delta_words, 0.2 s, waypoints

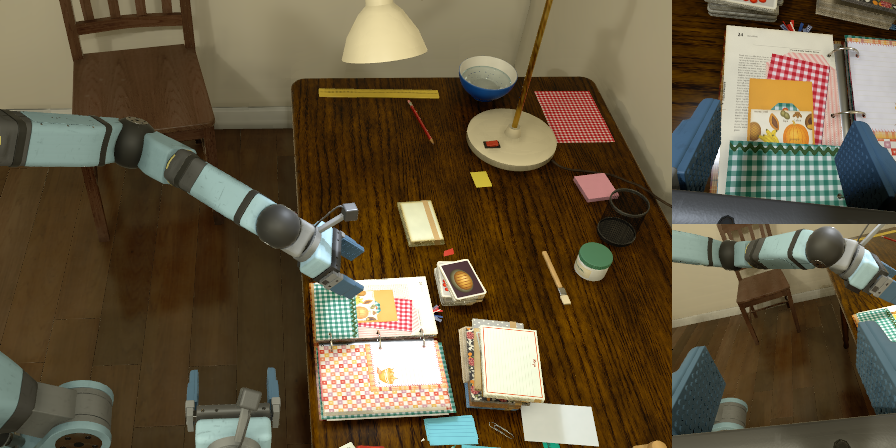R -100 908 557, -11 7 99, 99 5 10, 94. L 80 1058 895, 79 62 -3, -3 0 -100, 82. Camera 1169, 3 72 69, 100 -5 0

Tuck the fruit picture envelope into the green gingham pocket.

R right 0 L left 27 up 21 away 5 cw 5 tipright 1
